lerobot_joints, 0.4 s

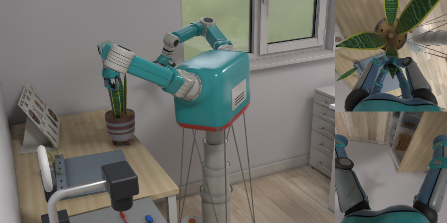R joints 102 71 -81 129 89 -73 64, 418 -195 256, 35 9 -93, 89 27 37, 126, tips 0 -94 107, 94 0 109, 0 95 109, -95 0 109. L joints 127 85 -109 116 125 -70 117, 401 262 318, 10 -25 -96, -36 -91 20, 0, tips 0 7 122, 6 0 123, 0 -7 122, -7 0 122. Torso joints 435. Base. Camera -779 1820 920, 47 -81 -35, -88 -48 -5
{"right_j1.pos": 101.7, "right_j2.pos": 71.4, "right_j3.pos": -81.4, "right_j4.pos": 128.9, "right_j5.pos": 89.4, "right_j6.pos": -73.1, "right_j7.pos": 64.5, "right_grip.pos": 100, "right_thumb_x.pos": 0.0, "right_thumb_y.pos": -94.4, "right_thumb_z.pos": 107.5, "right_index_x.pos": 94.0, "right_index_y.pos": 0.0, "right_index_z.pos": 109.4, "right_middle_x.pos": 0.0, "right_middle_y.pos": 95.4, "right_middle_z.pos": 108.7, "right_ring_x.pos": -95.4, "right_ring_y.pos": 0.0, "right_ring_z.pos": 108.7, "left_j1.pos": 127.1, "left_j2.pos": 84.5, "left_j3.pos": -108.5, "left_j4.pos": 116.3, "left_j5.pos": 125.1, "left_j6.pos": -69.7, "left_j7.pos": 117.2, "left_grip.pos": 0, "left_thumb_x.pos": 0.0, "left_thumb_y.pos": 6.6, "left_thumb_z.pos": 122.0, "left_index_x.pos": 6.5, "left_index_y.pos": 0.0, "left_index_z.pos": 122.8, "left_middle_x.pos": 0.0, "left_middle_y.pos": -7.2, "left_middle_z.pos": 121.7, "left_ring_x.pos": -7.4, "left_ring_y.pos": 0.0, "left_ring_z.pos": 121.8, "t1.pos": 435.2, "forward.pos": 0.0, "left.pos": 0.0, "turn_left.pos": 0.0}

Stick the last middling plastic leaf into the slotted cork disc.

{"right_j1.pos": 101.7, "right_j2.pos": 71.4, "right_j3.pos": -81.4, "right_j4.pos": 128.9, "right_j5.pos": 89.4, "right_j6.pos": -73.1, "right_j7.pos": 64.4, "right_grip.pos": 100, "right_thumb_x.pos": 0.0, "right_thumb_y.pos": -94.9, "right_thumb_z.pos": 107.6, "right_index_x.pos": 95.4, "right_index_y.pos": 0.0, "right_index_z.pos": 108.4, "right_middle_x.pos": 0.0, "right_middle_y.pos": 94.9, "right_middle_z.pos": 108.8, "right_ring_x.pos": -94.9, "right_ring_y.pos": 0.0, "right_ring_z.pos": 108.3, "left_j1.pos": 127.7, "left_j2.pos": 84.3, "left_j3.pos": -111.2, "left_j4.pos": 117.1, "left_j5.pos": 124.5, "left_j6.pos": -67.4, "left_j7.pos": 116.7, "left_grip.pos": 0, "left_thumb_x.pos": 1.0, "left_thumb_y.pos": -6.8, "left_thumb_z.pos": 113.7, "left_index_x.pos": -18.5, "left_index_y.pos": 0.0, "left_index_z.pos": 104.8, "left_middle_x.pos": 3.0, "left_middle_y.pos": 13.8, "left_middle_z.pos": 106.7, "left_ring_x.pos": 13.7, "left_ring_y.pos": 0.0, "left_ring_z.pos": 106.8, "t1.pos": 435.2, "forward.pos": 0.1, "left.pos": 0.0, "turn_left.pos": 0.0}
